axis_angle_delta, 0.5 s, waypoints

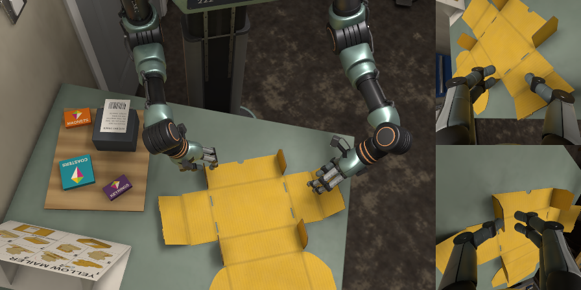R 332 -121 98, 1 43 -90, 0 90 43, 17, tips 0 -17 143, 12 18 145, -12 18 145. L 450 169 128, 2 -65 -76, -67 55 -49, 49, tips 0 37 145, 12 -29 146, -12 -29 146. Base. Camera 843 -203 1278, -43 10 -90, 20 98 1

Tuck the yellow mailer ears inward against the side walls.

right position: 0.0 -0.1 -0.2; rotation: -0.99 -0.09 0.08 0.6; gripper: 2.6; thumb: 0.0 -0.5 0.2; index: 0.0 0.4 0.2; middle: 0.0 0.4 0.2
left position: 0.0 -2.8 -0.1; rotation: -0.09 0.62 0.78 35.0; gripper: 5.1; thumb: 0.0 -0.3 0.0; index: 0.0 -0.4 0.0; middle: 0.0 -0.3 0.0
base: 0.0 0.0 0.0
